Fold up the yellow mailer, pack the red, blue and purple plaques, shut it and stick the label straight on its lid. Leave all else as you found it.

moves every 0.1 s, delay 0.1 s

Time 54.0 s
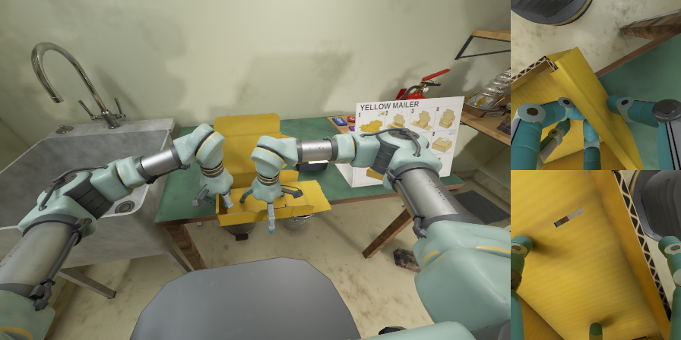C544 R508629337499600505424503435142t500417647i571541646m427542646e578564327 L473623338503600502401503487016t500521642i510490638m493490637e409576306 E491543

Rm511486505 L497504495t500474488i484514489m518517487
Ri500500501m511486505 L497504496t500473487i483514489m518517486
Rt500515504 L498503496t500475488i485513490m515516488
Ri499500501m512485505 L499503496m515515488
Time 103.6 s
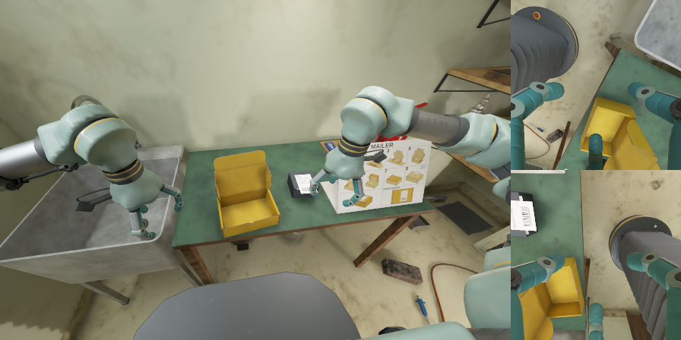C544 R554601330500600501463501407077t500453646i540524647m460523647e618550302 L438600311500600500411500545080t500548647i541476646m459476647e374555283 E491543

hold
R500497499
R500497499
hold
hold
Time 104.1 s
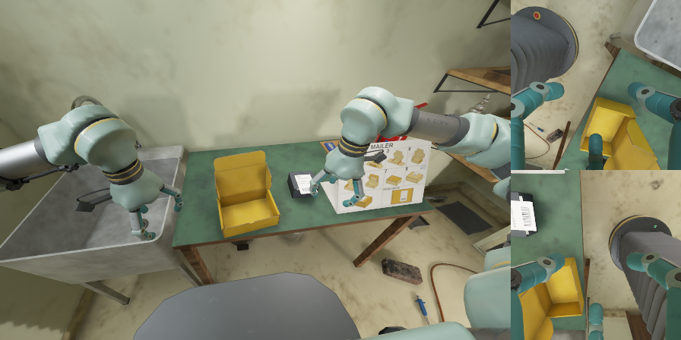C544 R554601330500600501463501407077t500453646i540524647m460523647e618549302 L438600310500600500411500545080t500548647i541476646m459476647e374555283 E491543

L500498499 E488502
E461506
E428511
E402515
E393517
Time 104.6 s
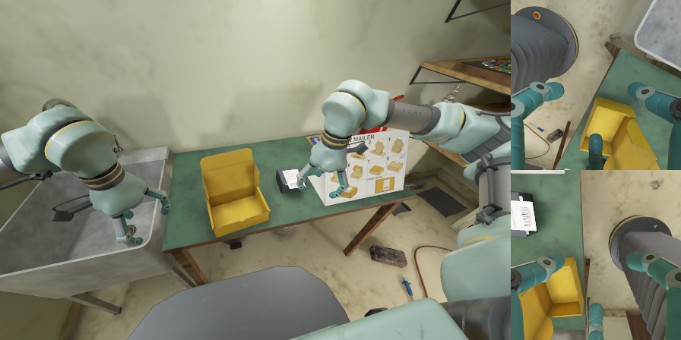C545 R541600336500600501475501403077t500453646i540524647m460523647e608549316 L428600303500600500406500533080t500548647i541476646m459476647e369554267 E484545

E405515
E435510
hold
hold
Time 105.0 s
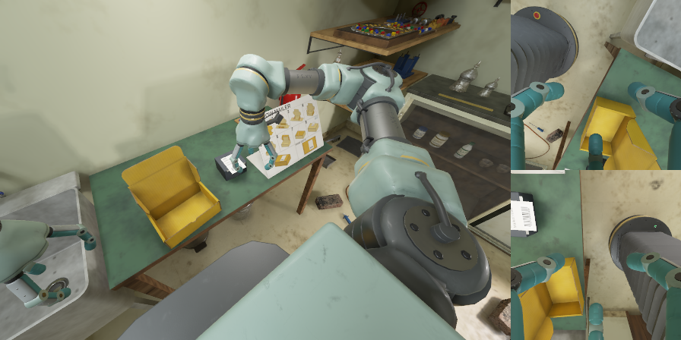C549 R495599345500600501515501401077t500453646i540524647m460523647e564548353 L404598269500600500400500494080t500548647i541476646m459476647e364553213 E461548

hold
hold
hold
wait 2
B500497503
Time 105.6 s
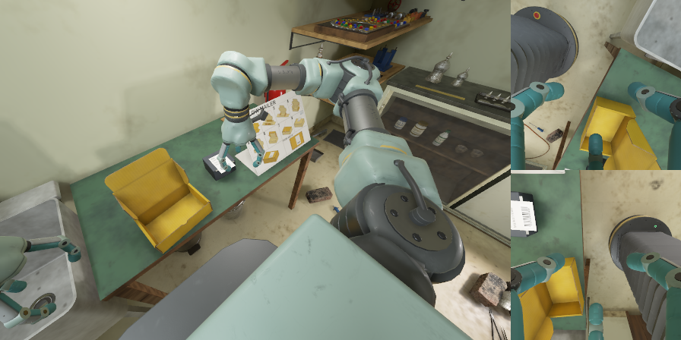C549 R489599344500600501520501402077t500453646i540524647m460523647e558547356 L402598265500600500401500489080t500548647i541476646m459476647e365553207 E458549

B499492509
B498485517
B497477524
B496470532
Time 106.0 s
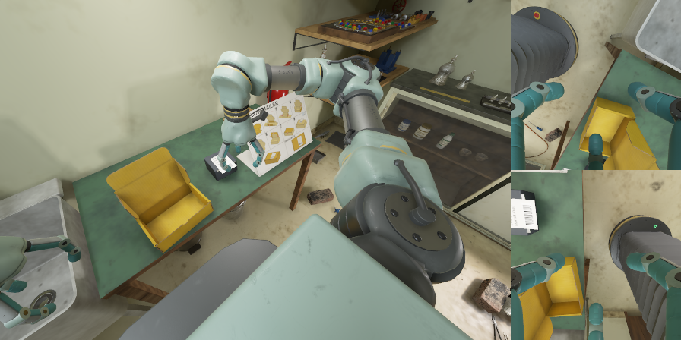C549 R489598345500600501520501402077t500453646i540524647m460523647e559548357 L403599265500600501401501489080t500548647i541476646m459476647e366553208 E458549

B496463539
B496457545
B496452551
B495448557
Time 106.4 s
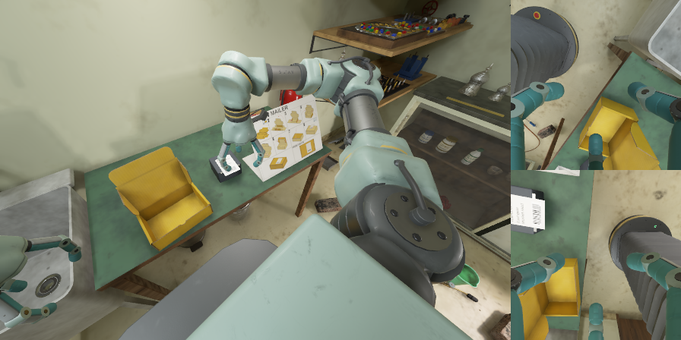C549 R489598345500600501520501402077t500453646i540524647m460523647e558548357 L403598265500600501401500489080t500548647i541476646m459476647e365553208 E458549

B495443561
B495439565
B495436568
B495434570
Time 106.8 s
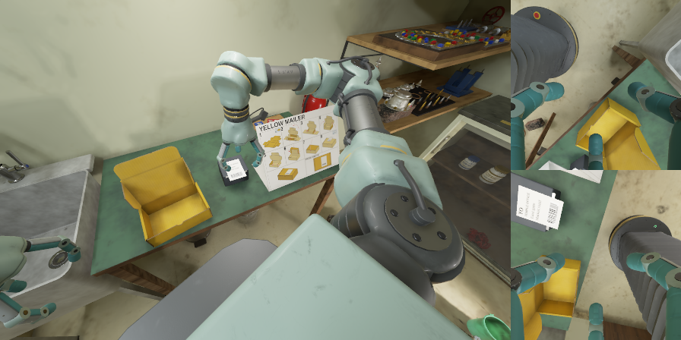C549 R489598345500600501520501402077t500453646i540524647m460523647e558548357 L402598265500600501401500489080t500548647i541476646m459476647e365553208 E458549

B495432572
B495432573
B495432573
B495433571
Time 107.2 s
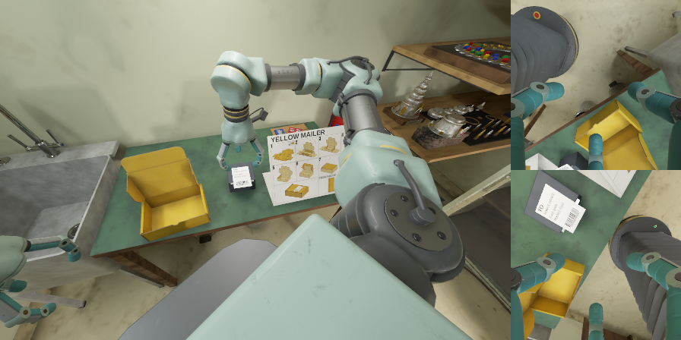C549 R489598345500600501520501402077t500453646i540524647m460523647e557548356 L402598265500600500401500489080t500548647i541476646m459476647e364553207 E458549

B495435570
B495438567
B495441563
B495445559
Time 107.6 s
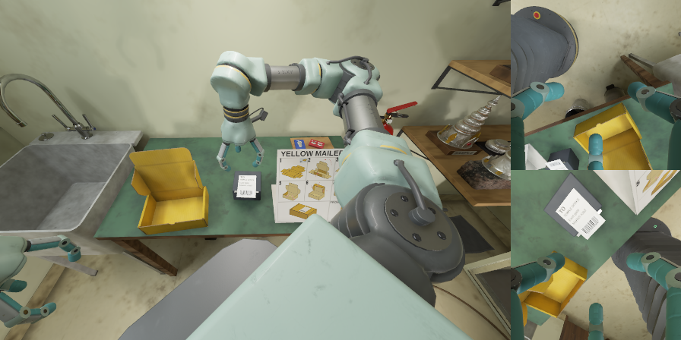C549 R488599345500600500520501402077t500453646i540524647m460523647e557548356 L402598265500600500401500489080t500548647i541476646m459476647e364553207 E458549

B495449554
B495454549
B496460543
B497467536
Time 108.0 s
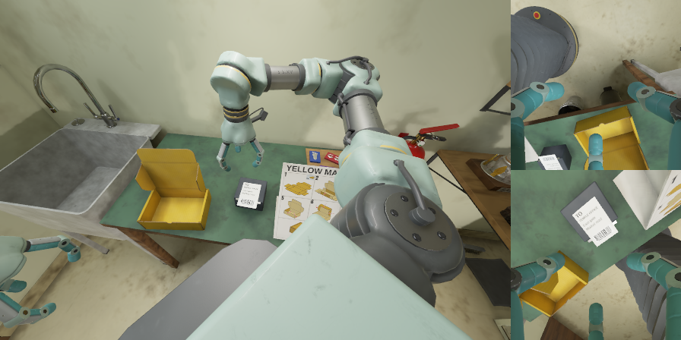C549 R488599344500600500520501402077t500453646i540524647m460523647e557547356 L402598265500600500401500489080t500548647i541476646m459476647e364553207 E458549

B497474528
B497480521
B498487514
hold
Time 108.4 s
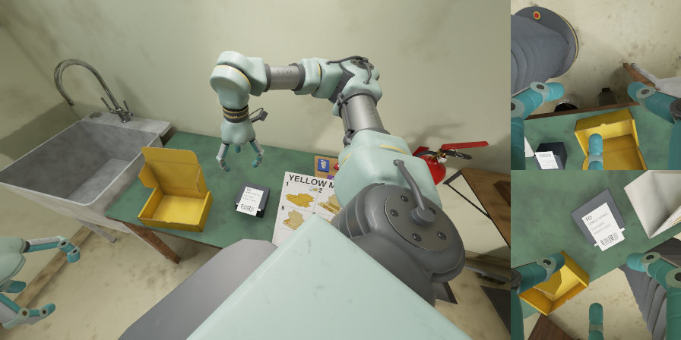C549 R488599344500600500520500402077t500453646i540524647m460523647e557547355 L402598264500600500401500489080t500548647i541476646m459476647e364553206 E458549

hold
hold
hold
hold
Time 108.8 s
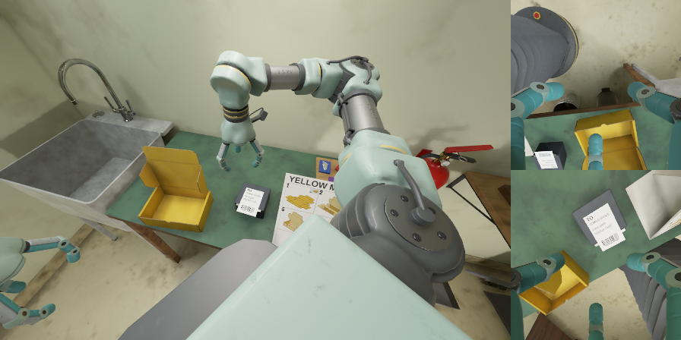C549 R489598344500600501520501402077t500453646i540524647m460523647e557547356 L402598265500600500401500489080t500548647i541476646m459476647e364553207 E458549

hold
hold
hold
hold
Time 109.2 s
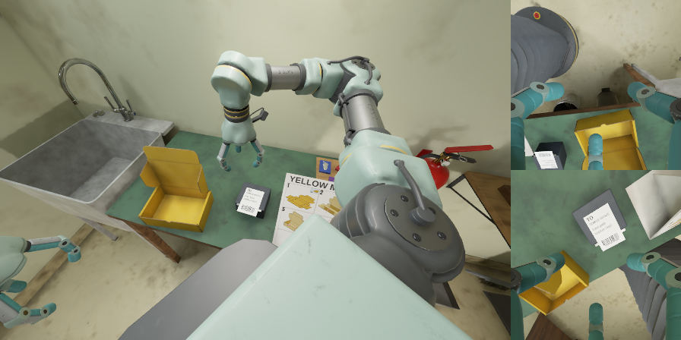C549 R489598344500600501520501402077t500453646i540524647m460523647e558547356 L402598265500600500401500489080t500548647i541476646m459476647e364553207 E458549

hold
R505507507500502500500
R511517517500505500500
R520532531500509500500
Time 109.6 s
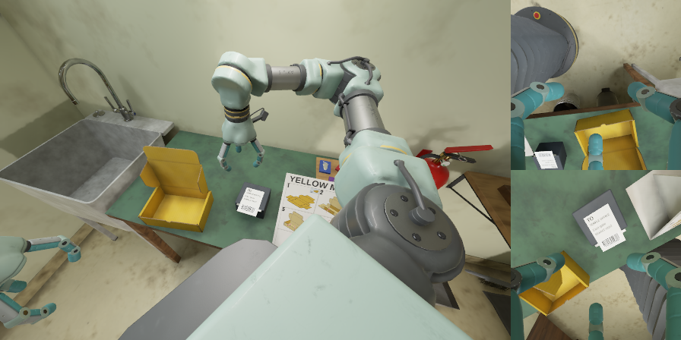C549 R490600346500600500519501402077t500453646i540524647m460523647e558548356 L402598265500600500401500489080t500548647i541476646m459476647e365553207 E458549

R526543542500513500500
R530551548500515500500
R533553551501515500500
R538550550501516500500
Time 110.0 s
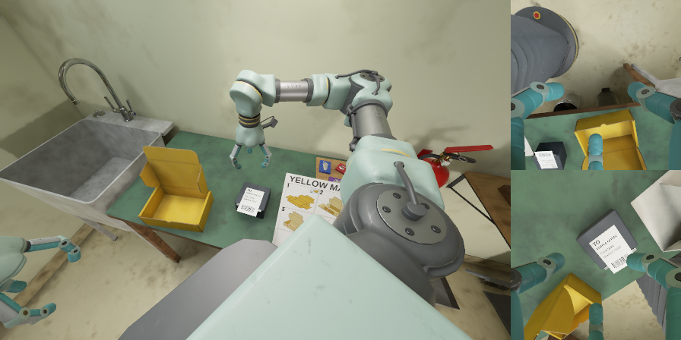C549 R497614359500600500505500400077t500453646i540524647m460523647e566554354 L402598265500600500401500489080t500548647i541476646m459476647e364553207 E458549

R544545548501516500500
R552539545501517500500
R559534542501517500500
R564530541501517500500
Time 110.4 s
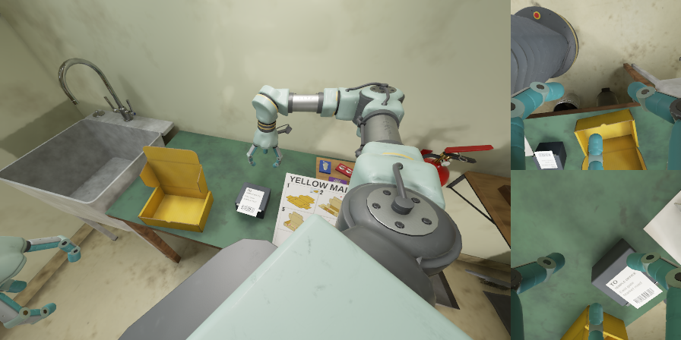C549 R512629375500600500487500401077t500453646i540524647m460523647e576560349 L402598265500600500401500489080t500548647i541476646m459476647e365553207 E458549

R566528539501517500500
R566527538501518500500
R567526535501518500500
R571522528501519500500
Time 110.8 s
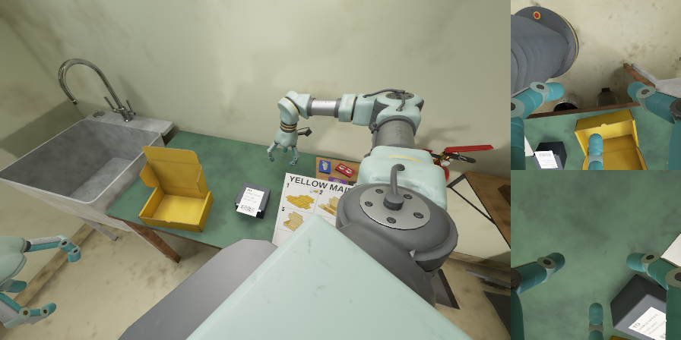C549 R533639388500600500467500405077t500453646i540524647m460523647e585561344 L402598265500600500401500489080t500548647i541476646m459476647e364553207 E458549

R575518520501519500500
R579513513501520500500
R581511508501521500500
R581510505501520500500
